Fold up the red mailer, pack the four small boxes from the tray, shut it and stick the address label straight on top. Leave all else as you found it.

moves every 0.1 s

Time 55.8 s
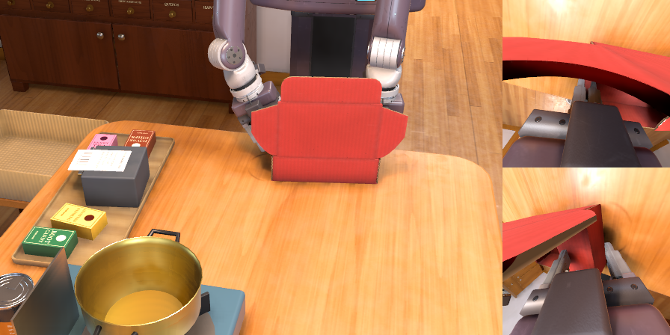C534 R514686549546589497412546507058e491573583 L565690547500600500400500507008e573566568

R503515500501500515500
R499513501501500518490
R496511501501500519500
R495511501501500518488
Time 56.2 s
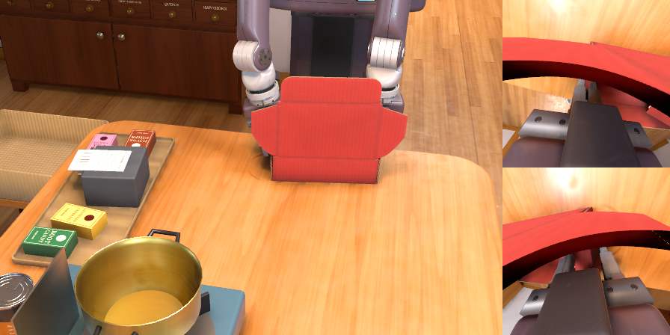C534 R513691549523597498403523507037e500573581 L565690547500600500400500507008e573566568

R494508501501500516500
R493506501501500514487
R493505502501500512500
R494503501501500510500
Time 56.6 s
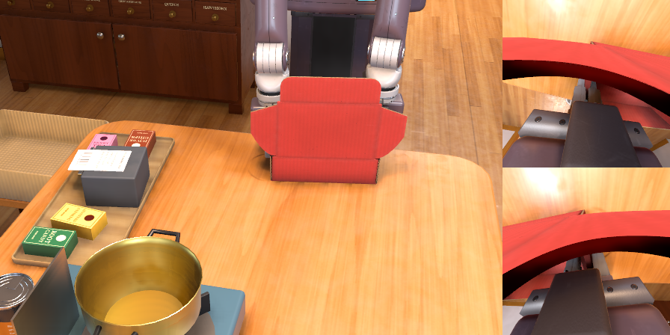C534 R511693549504600499400504507025e507572578 L565690547499600500400499507008e573566568

R495503502501500507500
R495504502501501503475
hold
hold
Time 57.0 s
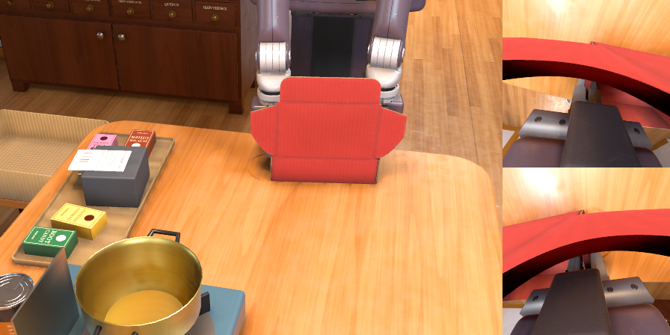C534 R510693549504600499400504507016e507572578 L565690547499600500400499506008e573566568

hold
hold
hold
R497506502501501506500
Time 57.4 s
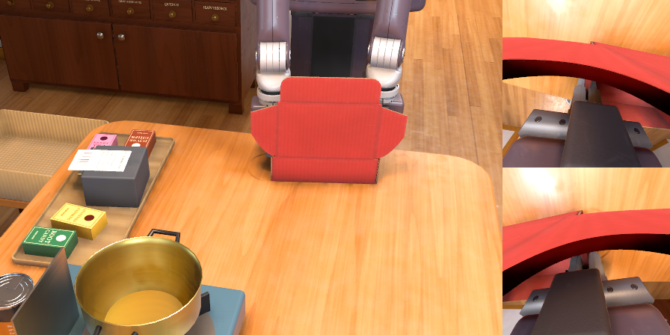C534 R510693549502600499400503507014e507572578 L565690547499600500400499506008e573566568

R496508502502501512500
R495510502502501516500
R496510502502501516500
R497510502502501513500
